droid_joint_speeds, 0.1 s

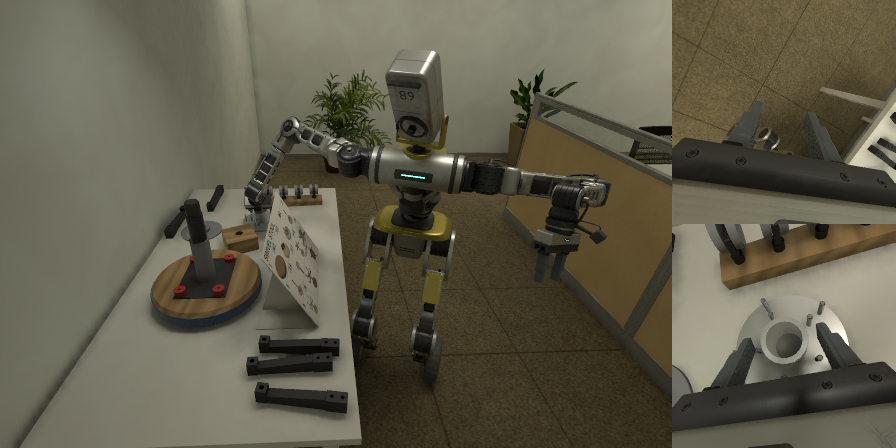R joints 65 120 -120 94 65 -69 -35, -67 -667 65, -63 -27 -73, -39 92 0, 78. L joints 110 102 -94 132 89 -90 -108, 320 390 254, 29 0 -96, 63 -75 19, 52. Torso joints 320. Base. Camera 1197 106 839, -82 -27 -51, -32 95 1

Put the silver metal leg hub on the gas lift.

[0.01, -0.03, -0.04, -0.04, 0.01, 0.04, 0.00, 0.29, 0.00, 0.00, 0.00, 0.00, 0.00, 0.00, 0.00, 0.53, 0.000, 0.000, 0.000, 0.00]
